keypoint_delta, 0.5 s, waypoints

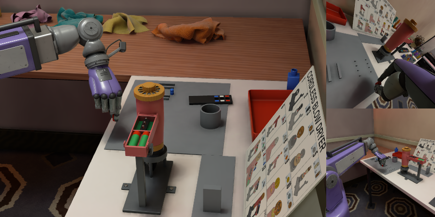R -158 726 1266, 0 100 0, 40 0 -91, 0, tips 15 39 122, 16 61 122, 7 33 76, -8 29 67, -17 31 59. Base. Camera 795, -2 49 87, 100 4 0

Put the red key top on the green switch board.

R528386439495500498503500503t500508497i500494498m500500497r500500498l501500501 B500500500
